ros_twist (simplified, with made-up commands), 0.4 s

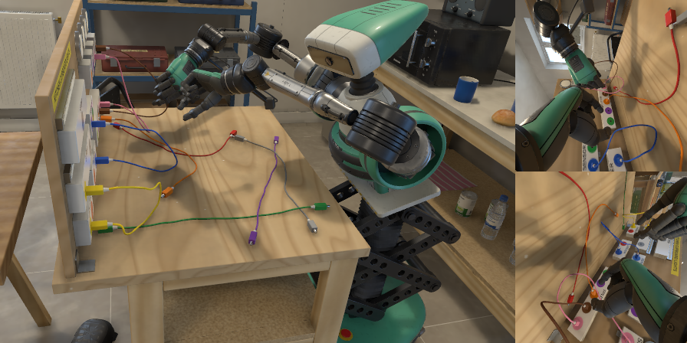R 646 -172 110, 76 -26 -60, 15 96 -23, 18, tips 15 24 124, 15 70 125, 6 43 74, -10 40 66, -21 39 60. L 590 -9 137, 73 2 -68, -16 98 -14, 18, tips 15 -23 124, 15 -70 125, 6 -43 74, -10 -40 66, -21 -39 59. Base. Camera 715 1016 569, -26 -83 -50, -96 25 9

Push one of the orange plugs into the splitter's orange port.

right_twist: {linear: {x: 0.177, y: 0.037, z: -0.074}, angular: {x: -0.33, y: -0.20, z: 0.32}}
right_gripper: {position: 0.018}
right_thumb: {thumb_x: 0.000, thumb_y: 0.000, thumb_z: 0.000}
right_index: {index_x: 0.000, index_y: 0.000, index_z: 0.000}
right_middle: {middle_x: 0.000, middle_y: 0.000, middle_z: 0.000}
right_ring: {ring_x: 0.000, ring_y: 0.000, ring_z: 0.000}
right_little: {little_x: 0.000, little_y: 0.000, little_z: 0.000}
left_twist: {linear: {x: -0.025, y: 0.229, z: 0.039}, angular: {x: 0.10, y: 0.03, z: 0.17}}
left_gripper: {position: 0.018}
left_thumb: {thumb_x: 0.000, thumb_y: 0.000, thumb_z: 0.000}
left_index: {index_x: 0.000, index_y: 0.000, index_z: 0.000}
left_middle: {middle_x: 0.000, middle_y: 0.000, middle_z: 0.000}
left_ring: {ring_x: 0.000, ring_y: 0.000, ring_z: 0.000}
left_little: {little_x: 0.000, little_y: 0.000, little_z: 0.000}
cmd_vel: {linear: {x: 0.000, y: 0.000}, angular: {z: 0.000}}
